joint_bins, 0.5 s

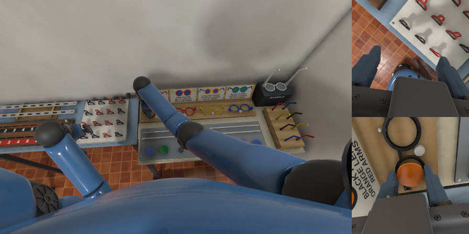R joints -35 38 52 0 -91 125, 548 113 38, 0 0 -100, -100 -1 0, 45. L joints 33 -8 136 0 -106 0, 369 399 155, 32 20 -93, 53 -85 0, 94. Torso joints 700. Base. Camera 95 -4 801, 47 -3 -88, -6 -100 0

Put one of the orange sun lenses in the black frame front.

128 130 115 128 138 128 163 128 128 128 128 128 128 255 128 128 128 128
